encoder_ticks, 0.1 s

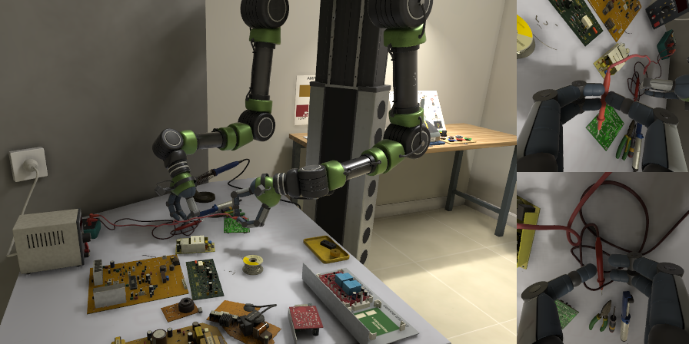R joints 9 -2 96 40 -95 89, 455 -209 24, 1 0 -100, -9 -100 0, 15, tips 0 -17 129, 12 15 130, -12 16 131. L joints -21 -21 104 80 -43 66, 424 -22 77, 53 -45 -72, 3 -84 54, 1, tips 0 11 129, 12 -6 129, -12 -8 129. Torso joints 649. Base. Camera 1146 644 543, -73 -60 -31, -64 77 2
2151,2025,3135,2503,972,3058,15,0,-17,129,12,15,130,-12,16,131,1815,1811,3231,2963,1554,2796,1,0,11,129,12,-6,129,-12,-8,129,649,0,0,2048

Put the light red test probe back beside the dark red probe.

2174,2020,3236,2486,949,3066,15,0,-16,129,12,16,130,-12,15,131,1815,1811,3231,2962,1554,2796,0,0,-3,120,12,8,119,-12,6,120,649,0,0,2048
